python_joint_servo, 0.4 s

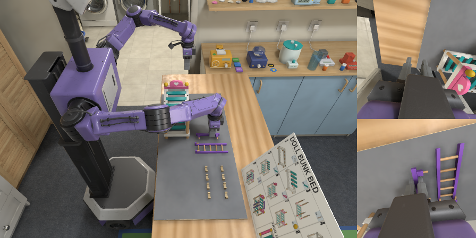R joints 101 7 54 61 -39 -78 67, 600 -55 32, 0 0 -100, -1 -100 0, 11. L joints 128 64 58 106 -39 -107 71, 482 312 194, 0 -2 -100, -1 -100 2, 28. Torso joints 705. Base. Camera 433 -801 926, 0 69 -72, 100 -1 -1
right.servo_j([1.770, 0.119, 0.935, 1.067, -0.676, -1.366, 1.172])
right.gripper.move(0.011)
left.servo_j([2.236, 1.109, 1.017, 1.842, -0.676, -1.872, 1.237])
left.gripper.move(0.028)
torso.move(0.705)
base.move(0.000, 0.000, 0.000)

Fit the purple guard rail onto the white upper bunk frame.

right.servo_j([1.843, 0.297, 1.063, 1.147, -0.603, -1.307, 1.160])
right.gripper.move(0.000)
left.servo_j([2.194, 0.904, 1.155, 1.712, -0.470, -1.864, 1.189])
